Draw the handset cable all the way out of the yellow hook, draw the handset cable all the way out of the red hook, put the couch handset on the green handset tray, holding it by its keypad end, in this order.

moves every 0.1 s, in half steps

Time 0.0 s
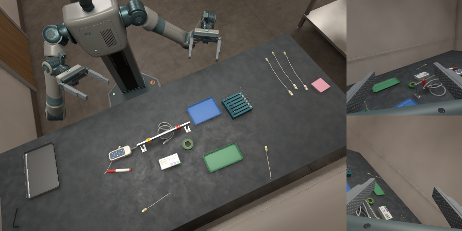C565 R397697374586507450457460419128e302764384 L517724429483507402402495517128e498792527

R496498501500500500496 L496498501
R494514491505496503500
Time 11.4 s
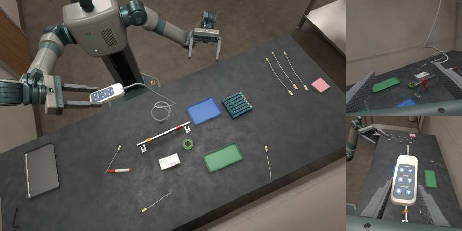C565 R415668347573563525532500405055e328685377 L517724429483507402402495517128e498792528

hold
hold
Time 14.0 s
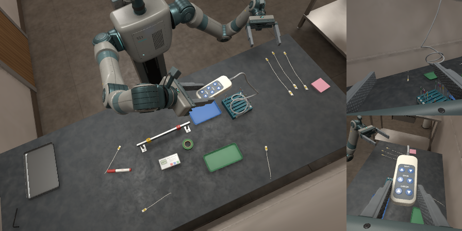C565 R514668345567563539550500413055e422685359 L598725446502507400400495498128e561792539

B527542520
B522534516
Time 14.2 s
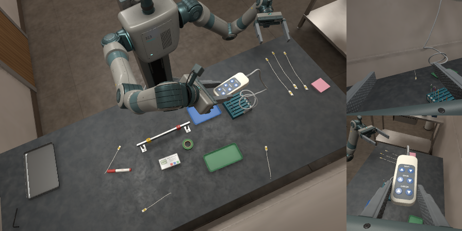C565 R529668347566563541552500415055e437685357 L610724450505507400400495495128e570792542

B517525512
B511516508
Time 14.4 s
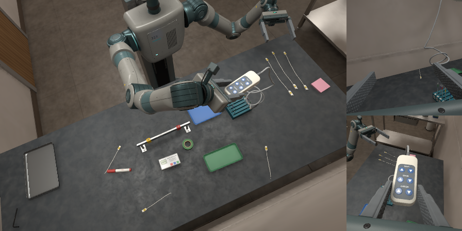C565 R539668348565563542554500416055e446685357 L618725452507507400400495493128e576792544

B505508504
hold
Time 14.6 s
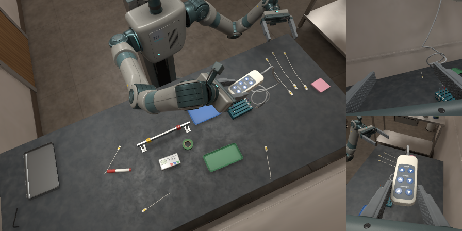C565 R542668349565563543555500416055e449685356 L621724453508507401400495492128e578792544

hold
hold
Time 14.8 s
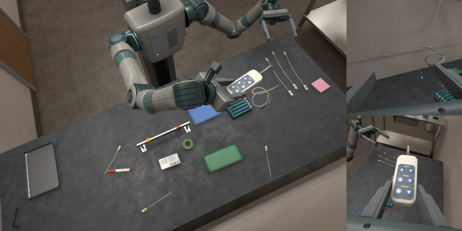C565 R541667349565563542554500416055e449685356 L620724454508507401400495492128e578792544

hold
hold
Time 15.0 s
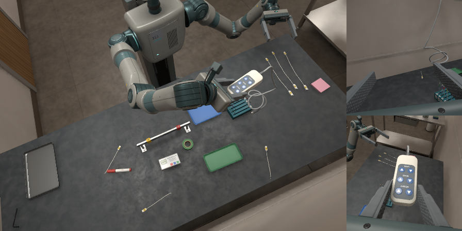C565 R542668349565563543554500416055e450685357 L620724453508507401400495492128e578792544

hold
hold
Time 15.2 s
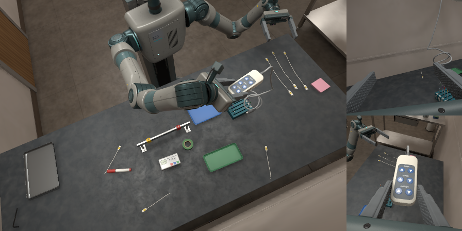C565 R542668349565563543555500416055e450685357 L620724454508507401400495492128e578792544

hold
hold
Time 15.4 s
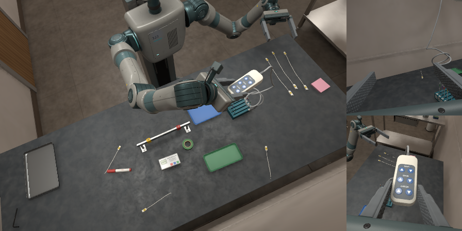C565 R542667349565563542554500416055e450685357 L620724454508507401400495492128e578792544

hold
hold
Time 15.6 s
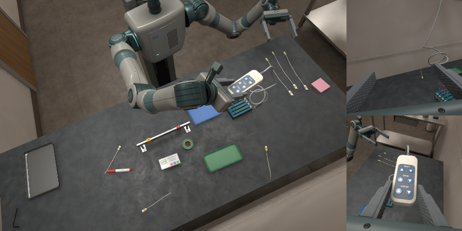C565 R542668349565563543554500416055e450685357 L620724453508507401400495492128e578792544

hold
R505514486
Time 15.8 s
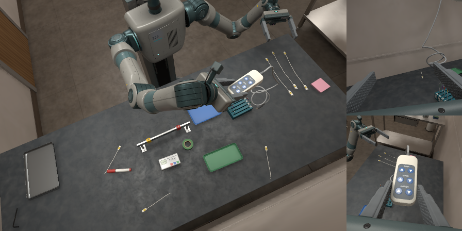C565 R542668349565563543555500416055e450685357 L620724453508507401400495492128e578792544

R517532471500502500500
R533556450500504500500
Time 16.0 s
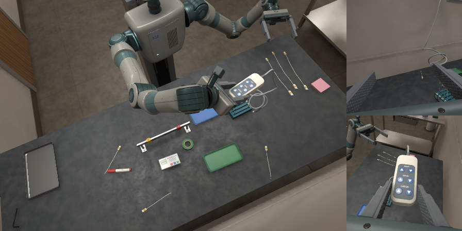C565 R544671346565563542554500416055e451685357 L620724454508507401400495492128e578792544

R544570437498504500500
R550584427498506500500
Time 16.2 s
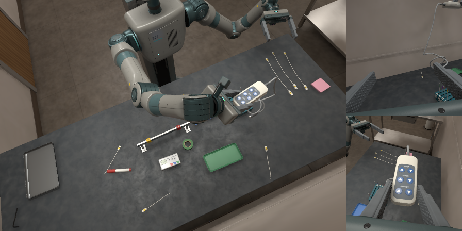C565 R548677340565564542554501416055e453686358 L620724453508507401400495492128e578792544

R550594427497506503500
R541606434
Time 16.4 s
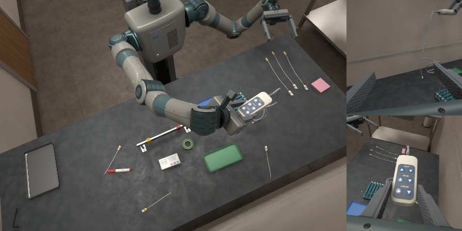C565 R553686334565564541552501415055e457685360 L620724453508507401400495492128e578792544

R529616443497506503500
R513626455
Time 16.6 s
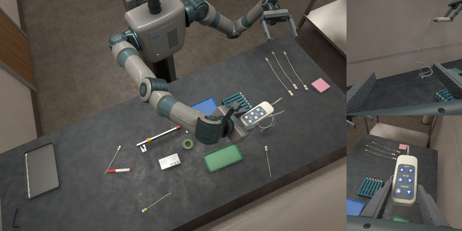C565 R556696329565566539551501414055e461685362 L620724454508507401400495492128e578792544

R500634467498504500500
R488636478
